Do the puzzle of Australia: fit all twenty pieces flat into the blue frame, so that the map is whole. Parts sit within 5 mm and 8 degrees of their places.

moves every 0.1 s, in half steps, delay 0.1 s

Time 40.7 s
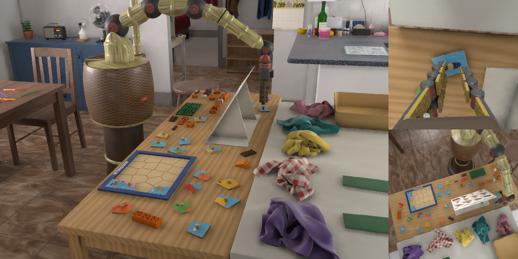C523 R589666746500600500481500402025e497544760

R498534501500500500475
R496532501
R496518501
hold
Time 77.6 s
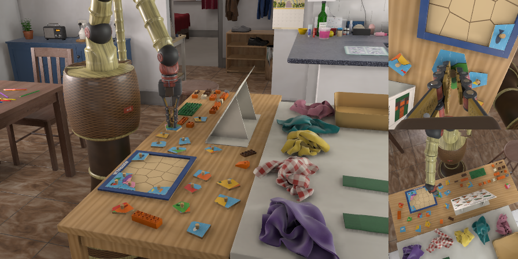C523 R471645614500600501400500503009e426499671

R463498364
R462498366
R458500368497502500500
R454508369
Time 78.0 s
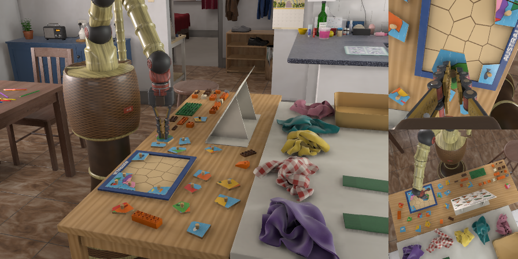C523 R464645586499600501400499504009e423509656

R450530374497502500500
R450554381
R454572400497502500500
R461574420
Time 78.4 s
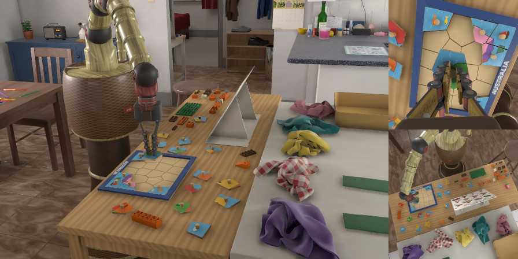C523 R454651560500600502400500505009e418526641

R472562446
R481544469
R492520489
hold
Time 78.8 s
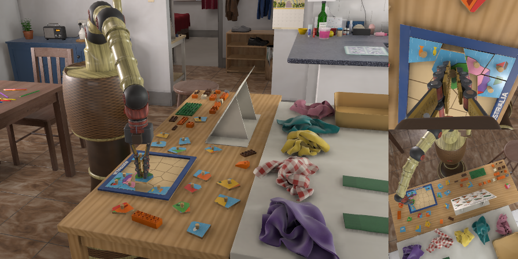C523 R448664547500600501400500506009e415544633

hold
hold
hold
hold
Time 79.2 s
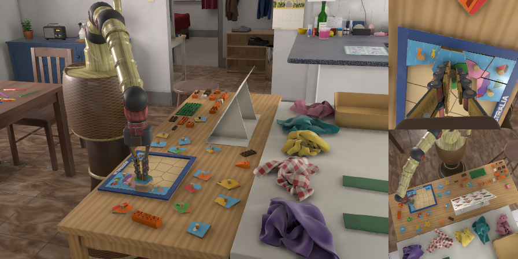C523 R447665546500600500400500506009e415545633

R501496504
R502496506
hold
hold
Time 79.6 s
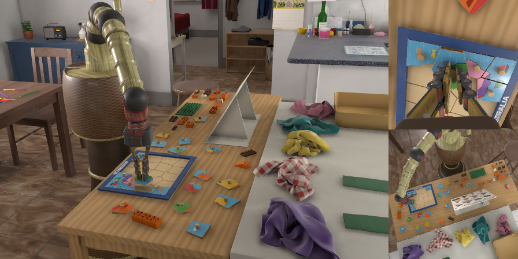C523 R448665546500600500400500506009e416545633

hold
R501508504
R500518507
R500522507
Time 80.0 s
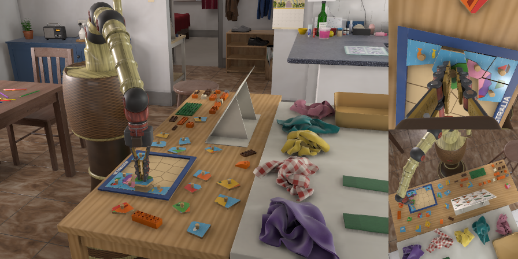C523 R448667547500600500400500506009e416545633

R500514503
R500510503
R498510504
R498508501
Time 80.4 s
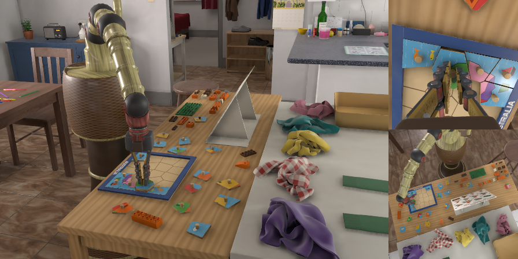C523 R448671547500600500400500506009e416548633

R497504500
R498500501
R500498503
hold
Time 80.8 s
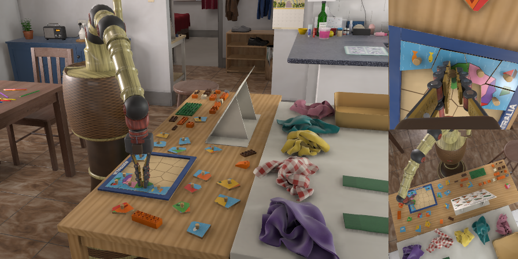C523 R448673546500600500400500506009e416550632

R500496503
hold
hold
R500496503500500500516
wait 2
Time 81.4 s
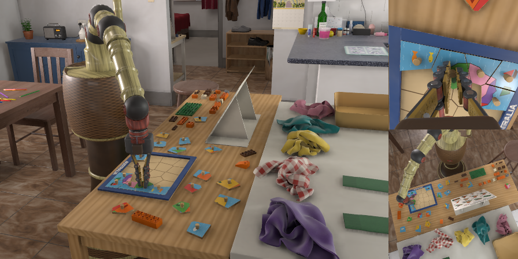C523 R448673546500600500400500506009e416550632

hold
hold
hold
hold
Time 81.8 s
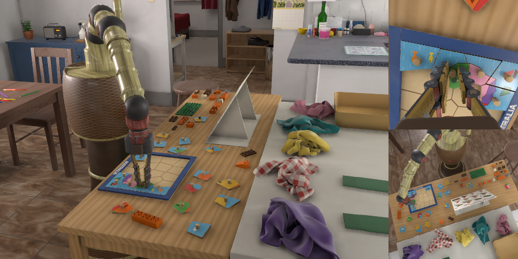C523 R448673546500600500400500506020e416551632

hold
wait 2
R499478506
R499452506
R504418512500496500500
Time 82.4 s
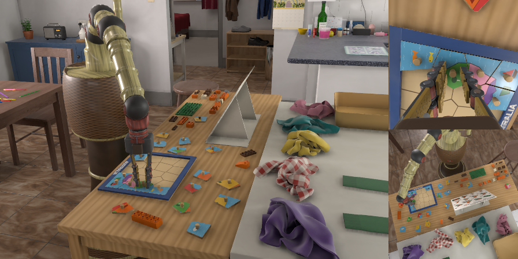C523 R448672546500600501400500506025e416550632

R507398527500490500500
R517396552500480500500
R524408576500470500500
R534438603501464502500
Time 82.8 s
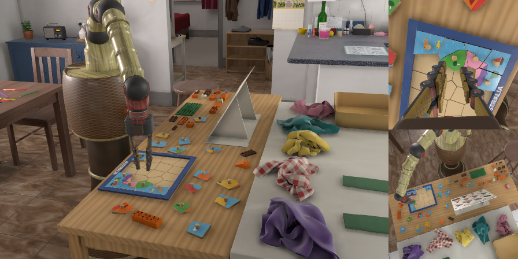C523 R449654551500600500400500499025e416532637

R542468622501460502500
R546490634503460500500
R548494638503460500500
R548496638503460500500
